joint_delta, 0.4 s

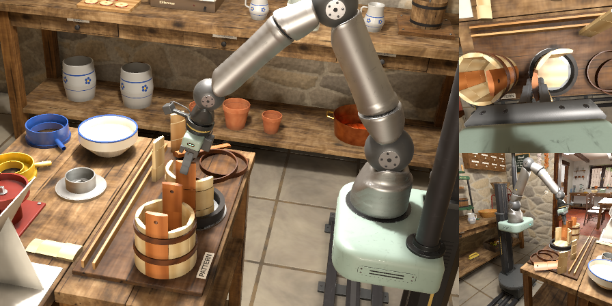R joints 0 21 5 116 -6 28 9, 540 32 196, 26 0 -97, 0 -100 0, 11. Torso joints 501. Base. Camera 187 1356 1042, 15 -85 -50, -98 -20 4

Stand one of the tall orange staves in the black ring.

R499508498503498489501489 B500500500
